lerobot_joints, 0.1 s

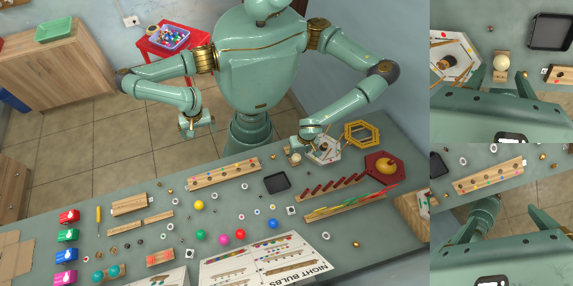R joints 132 76 -110 132 -114 117 -164, 338 -320 309, -1 0 -100, 0 -100 0, 110. L joints 102 25 -117 106 108 -76 99, 426 99 112, 0 1 -100, -7 -100 -1, 62. Torso joints 336. Base. Camera 836 -270 1042, -51 0 -86, 19 97 -11
{"right_j1.pos": 131.5, "right_j2.pos": 76.4, "right_j3.pos": -109.6, "right_j4.pos": 132.0, "right_j5.pos": -113.6, "right_j6.pos": 117.2, "right_j7.pos": -164.5, "right_grip.pos": 100, "left_j1.pos": 101.7, "left_j2.pos": 24.7, "left_j3.pos": -117.5, "left_j4.pos": 106.4, "left_j5.pos": 108.4, "left_j6.pos": -76.5, "left_j7.pos": 98.7, "left_grip.pos": 57, "t1.pos": 335.8, "forward.pos": 0.0, "left.pos": 0.0, "turn_left.pos": 0.0}

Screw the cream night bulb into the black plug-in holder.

{"right_j1.pos": 131.5, "right_j2.pos": 76.5, "right_j3.pos": -109.6, "right_j4.pos": 132.1, "right_j5.pos": -113.5, "right_j6.pos": 117.2, "right_j7.pos": -164.5, "right_grip.pos": 100, "left_j1.pos": 100.1, "left_j2.pos": 24.6, "left_j3.pos": -117.8, "left_j4.pos": 105.8, "left_j5.pos": 106.0, "left_j6.pos": -75.3, "left_j7.pos": 98.6, "left_grip.pos": 57, "t1.pos": 335.9, "forward.pos": 0.0, "left.pos": 0.0, "turn_left.pos": 0.0}
